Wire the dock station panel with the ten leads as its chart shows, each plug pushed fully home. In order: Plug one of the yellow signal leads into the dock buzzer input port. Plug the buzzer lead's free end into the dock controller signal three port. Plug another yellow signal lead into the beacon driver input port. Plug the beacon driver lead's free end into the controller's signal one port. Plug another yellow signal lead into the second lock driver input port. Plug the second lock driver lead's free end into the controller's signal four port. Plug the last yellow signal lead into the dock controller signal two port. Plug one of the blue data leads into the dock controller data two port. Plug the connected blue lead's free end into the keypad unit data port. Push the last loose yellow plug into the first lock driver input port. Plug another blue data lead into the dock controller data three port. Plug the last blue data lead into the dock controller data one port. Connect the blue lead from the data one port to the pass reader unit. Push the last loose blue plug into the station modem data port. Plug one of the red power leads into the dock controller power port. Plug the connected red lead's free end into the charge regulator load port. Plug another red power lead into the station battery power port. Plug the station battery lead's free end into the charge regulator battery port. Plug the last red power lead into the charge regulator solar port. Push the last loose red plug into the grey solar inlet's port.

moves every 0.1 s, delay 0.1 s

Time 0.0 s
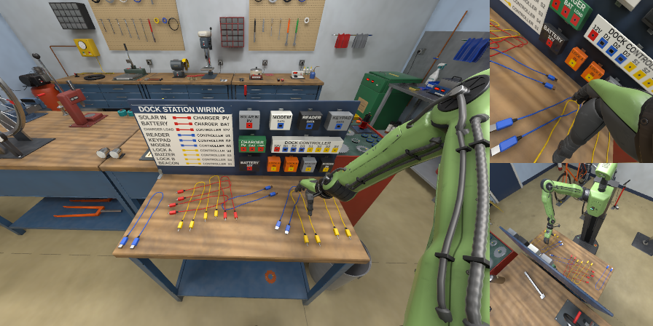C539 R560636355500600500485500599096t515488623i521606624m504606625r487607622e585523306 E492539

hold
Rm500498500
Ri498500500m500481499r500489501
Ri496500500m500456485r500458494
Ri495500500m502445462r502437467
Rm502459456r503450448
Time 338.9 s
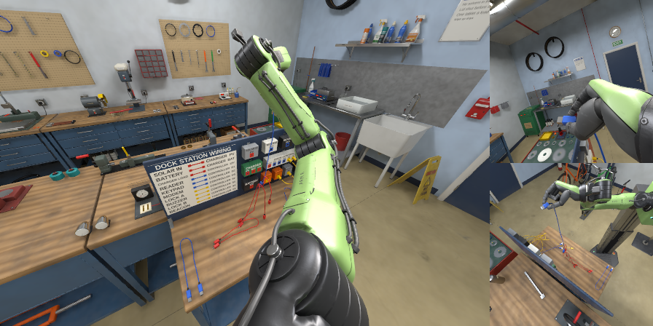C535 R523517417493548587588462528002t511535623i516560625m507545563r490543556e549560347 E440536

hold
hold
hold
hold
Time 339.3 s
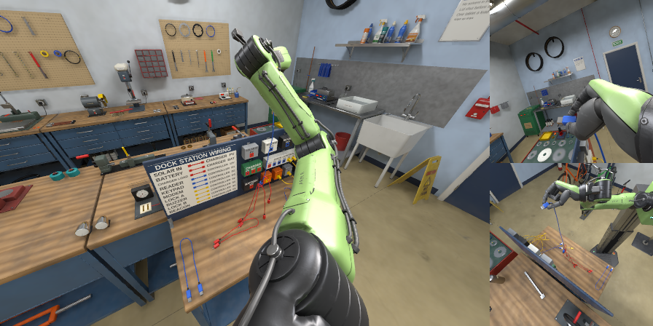C535 R523517417493548587588462528002t511535622i516560625m507545563r490543556e549560347 E440536

hold
R500500499
hold
hold
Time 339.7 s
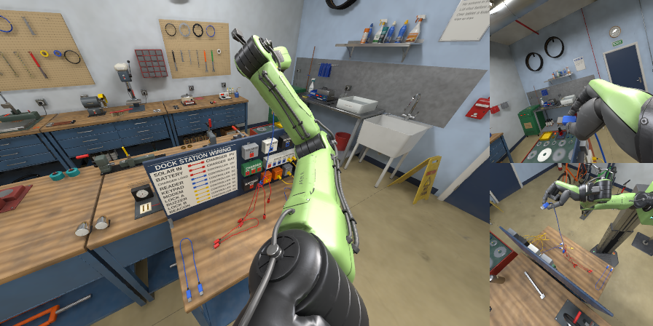C535 R523517417493548587588462528002t511536622i516560625m507545563r490543556e549560347 E440536

hold
hold
hold
hold
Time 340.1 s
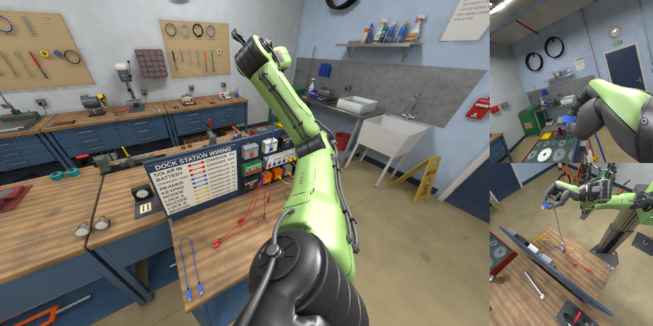C535 R523517417493548587588462528002t511536622i516560625m507545563r490543556e549560347 E440536

hold
hold
hold
hold
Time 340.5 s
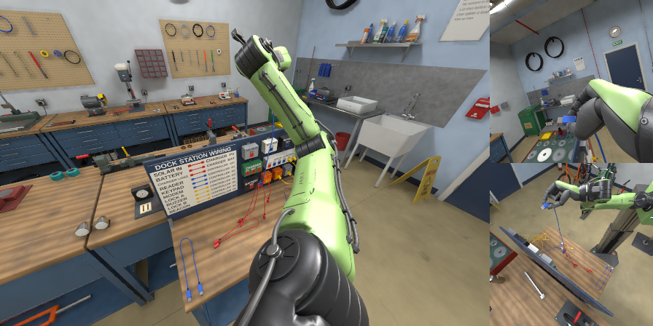C535 R523517417493548587588462528002t511536622i516560625m507545563r490543556e549560347 E440536

hold
hold
hold
hold
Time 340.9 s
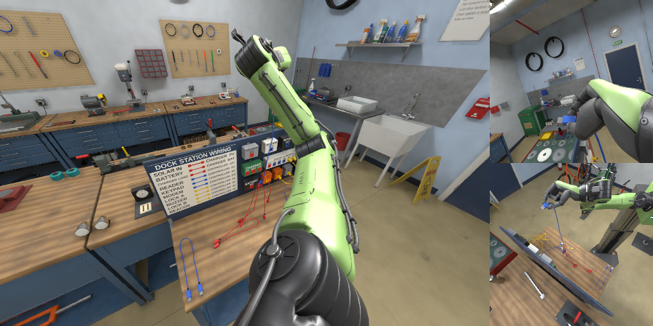C535 R523517417493548587588462528002t511536622i516560625m507545563r490543556e549560347 E440536

hold
hold
Rt507522491
hold
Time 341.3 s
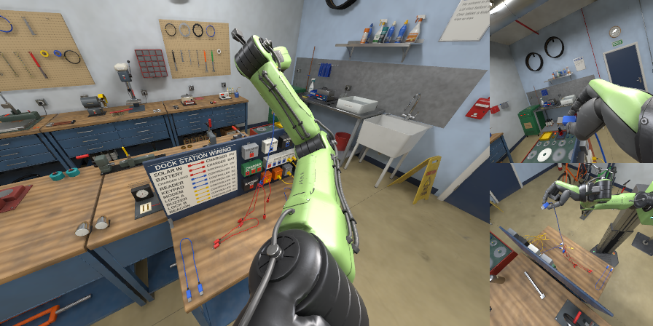C535 R523517417493548587588462528002t511536622i516560625m507545563r490543556e549560347 E440536

hold
hold
hold
hold
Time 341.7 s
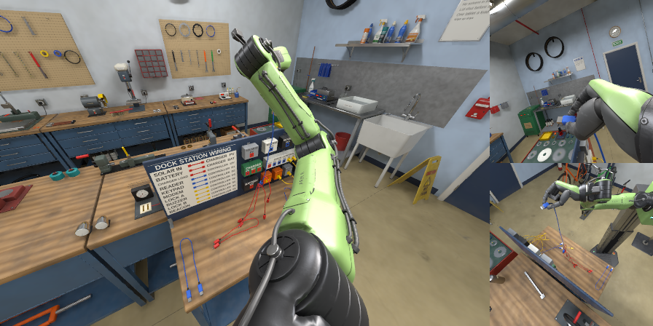C535 R523517417493548587588462528002t512535623i516560625m507545563r490543556e549560347 E440536

hold
hold
hold
hold
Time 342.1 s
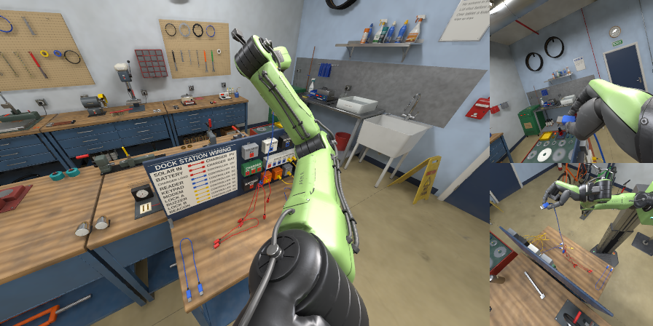C535 R523517417493548587588462528002t513535623i516560625m507545563r490543556e549560347 E440536

hold
hold
hold
hold
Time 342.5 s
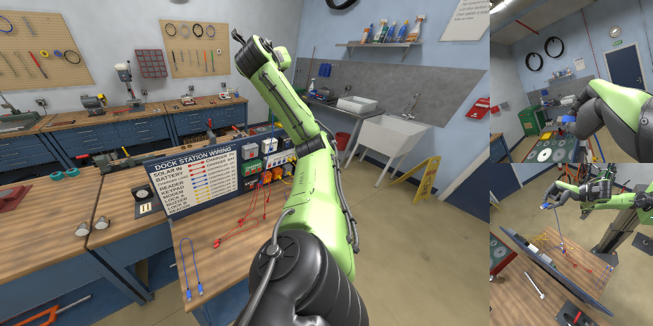C535 R523517417493548587588462528002t513535623i516560625m507545563r490543556e549560347 E440536

hold
Rt504522491i504476489
hold
hold
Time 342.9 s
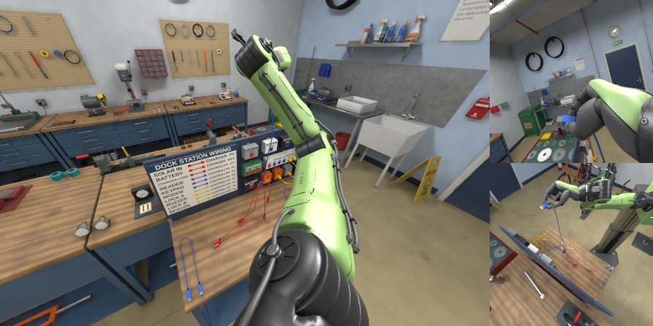C535 R523517417493548587588462528002t513535623i517560625m507545563r490543556e549560347 E440536

hold
hold
hold
hold
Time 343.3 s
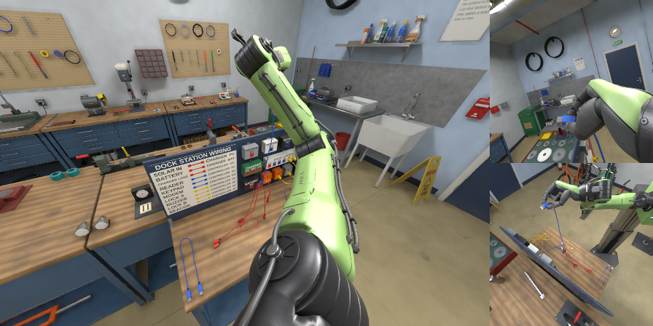C535 R523517417493548587588462528002t512535623i517560625m507545563r490543556e549560347 E440536

hold
hold
hold
hold
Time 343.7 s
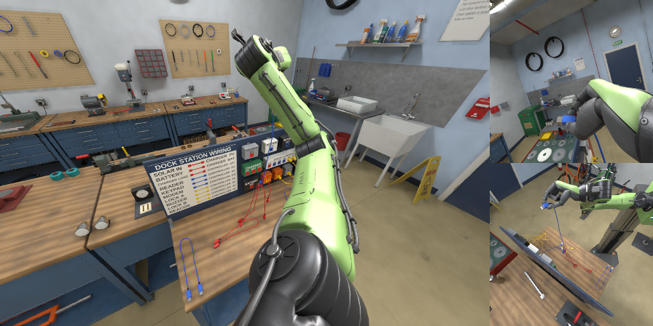C535 R523517417493548587588462528002t512535623i517560625m507545563r490543556e549560347 E440536

hold
hold
hold
hold
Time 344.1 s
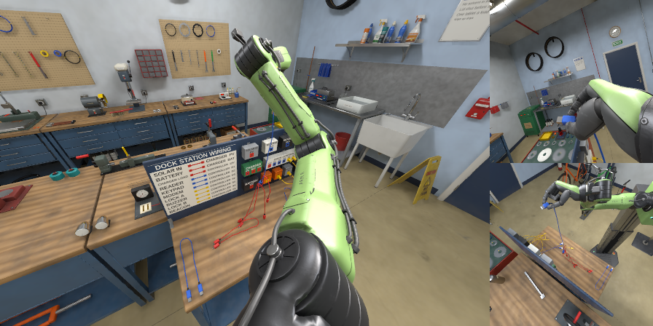C535 R523517417493548587588462528002t512535623i517560625m507545563r490543556e549560347 E440536

hold
hold
hold
hold
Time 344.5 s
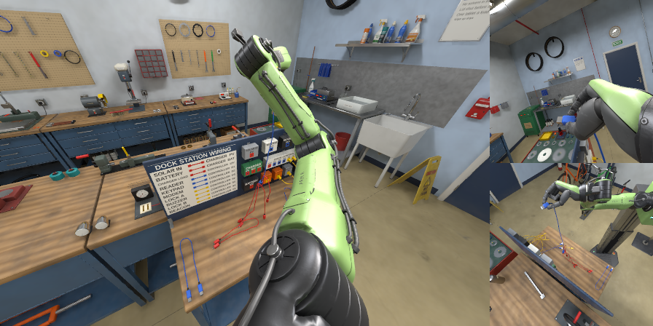C535 R523517417493548587588462528002t512535623i517560625m507545563r490543556e549560347 E440536

hold
R495501498501499500500
R489504497502498501500
R483508496503498501500
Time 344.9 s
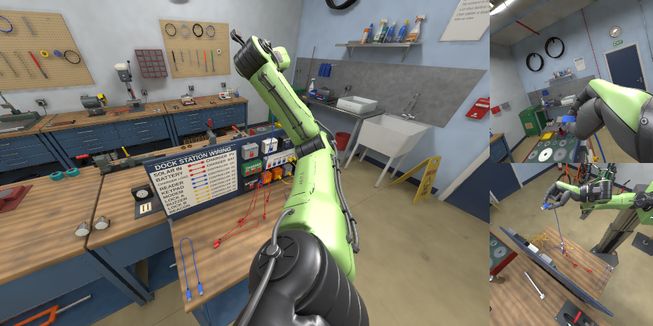C535 R521518416492547588588462528002t512535623i517560625m507545563r490543556e549560347 E440536

R479511496504497501500
R477513497504496501500
R478515497503496501500
R480517497503497500500
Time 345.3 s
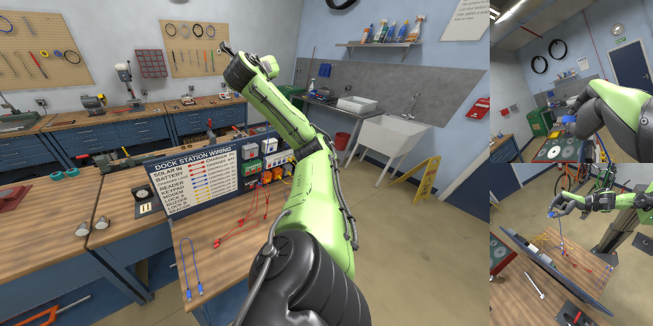C535 R512523415488542590587462530002t512535623i517560625m507545563r490543556e549562347 E440536

R481518497503497500500
R482520497502497500500
R484521497501497500500
R485522497
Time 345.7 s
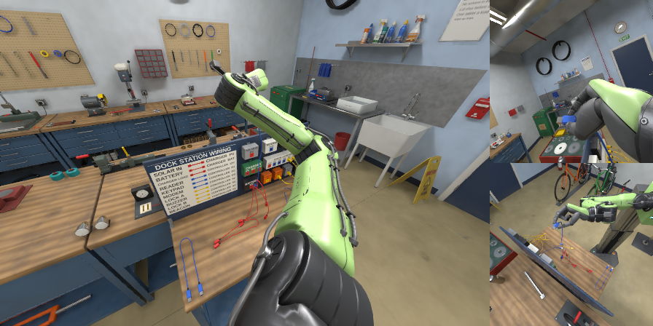C535 R504531414484539591586461532002t512535623i517560625m507545563r490543556e549563347 E440536

R487523498500498499500
R488524498500498499500
R490524498500498499500
R491524498499498498500
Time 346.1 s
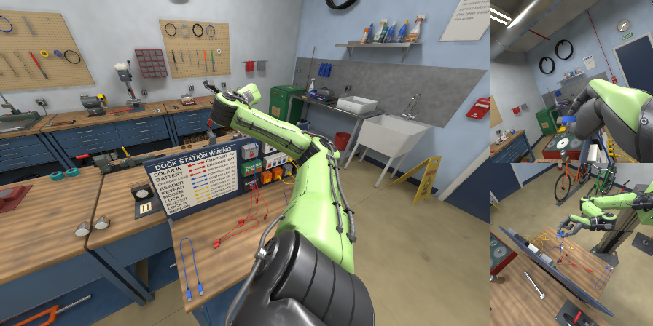C535 R498542413482538591585460534002t512535623i517560625m507545563r490543556e551564346 E440536

R492525498
R494526498499499498500
R496525499499499497500
R497519499499500497500
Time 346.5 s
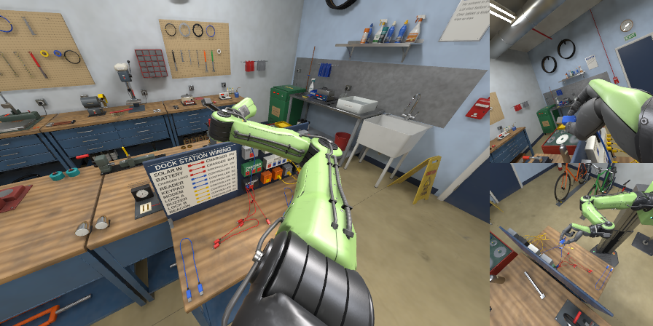C535 R495553412482539590583457535002t512535623i517560625m507545563r490543556e552564346 E440536

R499513499
R499507499499500499500
hold
hold
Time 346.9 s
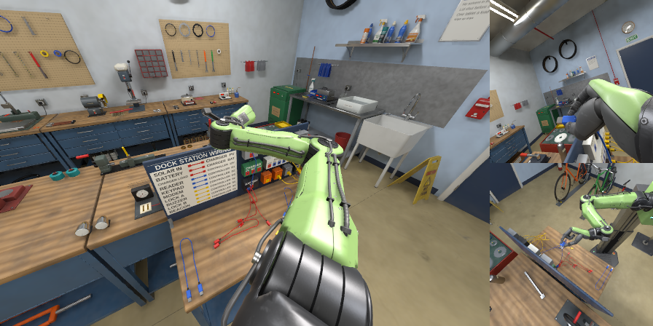C535 R495558412483541590582455536002t512536623i517560625m507545563r490543556e553563345 E440536

hold
hold
hold
R500500501
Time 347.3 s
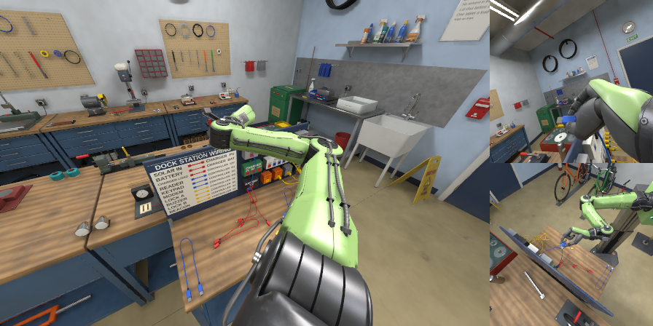C535 R495558412483541590582455536002t512536623i517560625m507545563r490543556e553564345 E440536

hold
hold
hold
hold
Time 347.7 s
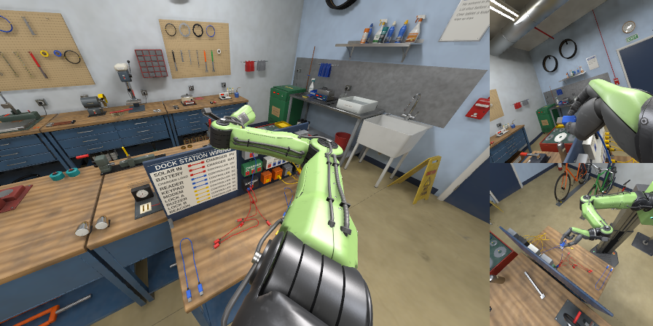C535 R495558412483541590582455536002t512536623i517560625m507545563r490543556e553564345 E440536

hold
hold
hold
hold
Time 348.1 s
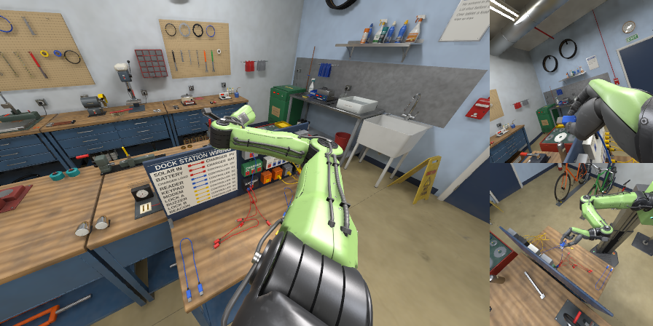C535 R495558412483541590582455536002t512536623i517560625m507545563r490543556e553564345 E440536

R504500503500502502500
R509499508500504504500t506522491
R514499512500506505500
R517499515500508506500
